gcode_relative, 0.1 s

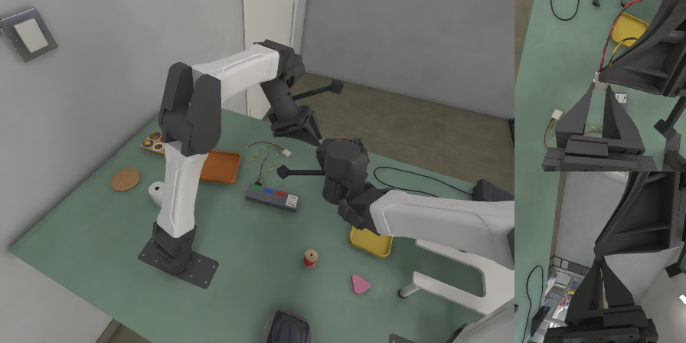R 417 41 979, 99 7 -13, 7 50 86, 5. L 423 62 976, -8 -55 -83, -100 2 8, 21. Camera -89 28 1440, 59 23 -77, 37 -93 0

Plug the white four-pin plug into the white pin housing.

T1 G91 G1 X0.0 Y0.0 Z0.0 A0.0 B0.0 C0.0 S0.0
T2 G91 G1 X0.0 Y0.0 Z0.0 A0.0 B0.0 C0.0 S40.0
